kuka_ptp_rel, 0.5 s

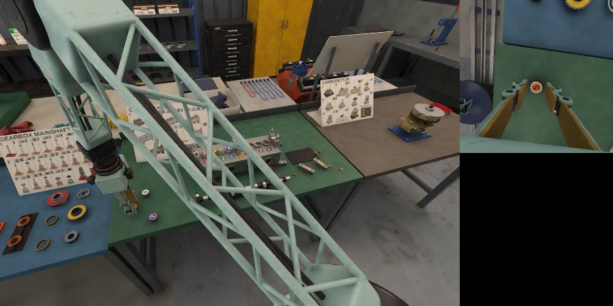R joints -36 51 103 0 26 126, 655 462 848, 0 0 -100, 100 0 0, 48. Torso joints 186. Base. Head -16 43. Camera 60 187 1621, 70 -20 -68, -27 -96 0

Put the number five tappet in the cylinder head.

PTP_REL {A1 0.02, A2 0.41, A3 -0.06, A4 -0.02, A5 -0.32, A6 0.00}
GRIP(17.5)
